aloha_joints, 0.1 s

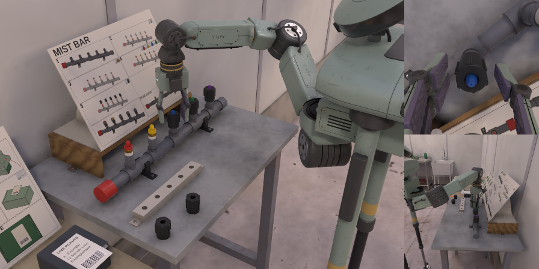R joints 51 116 -74 104 -61 97 97, 663 62 118, 0 0 -100, 61 79 0, 57. Torso joints 577. Base. Camera -69 1019 798, 47 -71 -53, -83 -55 0
[0.891, 2.024, -1.296, 1.824, -1.061, 1.693, 1.687, 0.47, 0.577, 0.000, 0.000, 0.000]

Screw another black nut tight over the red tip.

[0.890, 2.022, -1.294, 1.823, -1.062, 1.696, 1.689, 0.47, 0.577, 0.000, 0.000, 0.000]
